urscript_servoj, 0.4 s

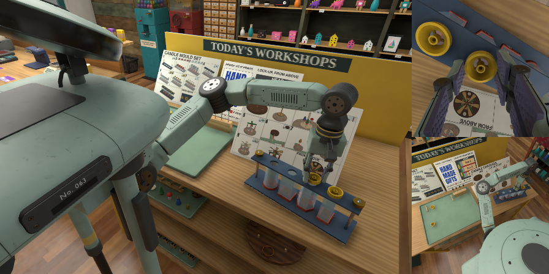R joints 14 112 81 84 68 100 64, 496 -468 152, 0 0 -100, -24 97 0, 38. Torso joints 621. Base. Camera -120 -442 652, 72 40 -56, 48 -88 -2
servoj([0.2500, 1.9613, 1.4213, 1.4663, 1.1898, 1.7439, 1.1149])
rq_move(174)
set_torso([0.621])
set_base([0.000, 0.000, 0.0000])

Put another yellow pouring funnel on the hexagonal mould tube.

servoj([0.2458, 1.9489, 1.4308, 1.4833, 1.1993, 1.7283, 1.1083])
rq_move(194)
